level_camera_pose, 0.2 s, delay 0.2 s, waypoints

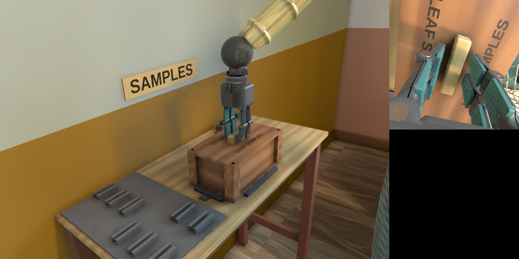R 104 368 815, 0 100 1, 76 1 -65, 36. Camera 507, -2 40 92, 100 6 0
R526592454500600501576501435036

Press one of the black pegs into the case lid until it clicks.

R525585460500600501569501427036
